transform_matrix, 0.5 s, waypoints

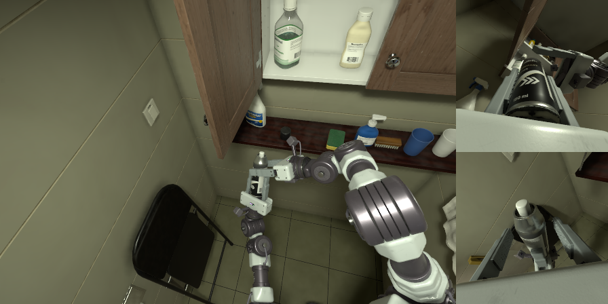R 586 -235 1299, 83 25 -49, -1 -88 -47, 78. L 582 -224 1278, 20 -47 86, -98 -9 18, 49. Camera 292 116 2020, 47 -37 -80, -74 -66 -13
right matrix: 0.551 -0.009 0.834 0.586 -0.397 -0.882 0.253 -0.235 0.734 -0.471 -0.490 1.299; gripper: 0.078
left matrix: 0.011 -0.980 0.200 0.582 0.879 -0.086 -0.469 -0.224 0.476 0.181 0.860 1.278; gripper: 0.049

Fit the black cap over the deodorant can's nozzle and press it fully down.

right matrix: 0.522 -0.077 0.850 0.548 -0.390 -0.908 0.157 -0.287 0.759 -0.413 -0.503 1.313
left matrix: 0.008 -0.981 0.196 0.581 0.881 -0.086 -0.466 -0.225 0.473 0.177 0.863 1.279; gripper: 0.040
